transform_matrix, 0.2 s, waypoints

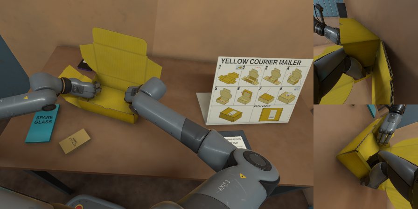R 577 -74 30, 43 -15 -89, 5 99 -14, 30, tips 16 24 123, 26 70 124, 6 70 124, -14 68 121. L 585 146 27, 80 7 -60, -2 100 8, 0, tips 17 -39 123, 24 -52 125, 6 -51 123, -13 -50 120. Base. Camera 128 -215 654, 60 8 -80, 27 -96 11
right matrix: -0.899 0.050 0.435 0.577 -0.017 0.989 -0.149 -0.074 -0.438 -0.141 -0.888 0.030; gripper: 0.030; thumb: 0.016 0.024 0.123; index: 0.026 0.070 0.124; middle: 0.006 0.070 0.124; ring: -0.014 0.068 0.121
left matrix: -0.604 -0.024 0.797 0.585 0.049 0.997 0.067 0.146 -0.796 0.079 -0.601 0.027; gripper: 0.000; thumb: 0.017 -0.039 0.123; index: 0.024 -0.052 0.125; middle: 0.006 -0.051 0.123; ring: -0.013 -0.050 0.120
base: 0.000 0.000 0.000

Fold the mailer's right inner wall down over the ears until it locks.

right matrix: -0.897 0.061 0.438 0.578 -0.019 0.984 -0.177 -0.072 -0.442 -0.168 -0.881 0.027; gripper: 0.014; thumb: 0.018 0.029 0.122; index: 0.026 0.070 0.125; middle: 0.006 0.069 0.124; ring: -0.015 0.067 0.121
left matrix: -0.577 -0.037 0.816 0.586 0.050 0.996 0.080 0.148 -0.816 0.087 -0.572 0.019; thumb: 0.022 -0.071 0.106; index: 0.022 -0.032 0.114; middle: 0.006 -0.045 0.120; ring: -0.013 -0.047 0.119
base: 0.000 0.000 0.001
